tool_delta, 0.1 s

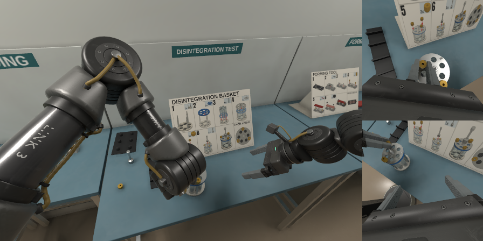R 248 438 337, -52 79 33, 54 0 84, 110. L 17 479 348, 21 72 66, 95 1 -31, 18. Base. Camera 584, 0 59 80, 100 0 0

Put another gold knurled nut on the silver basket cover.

L500500500500500500482
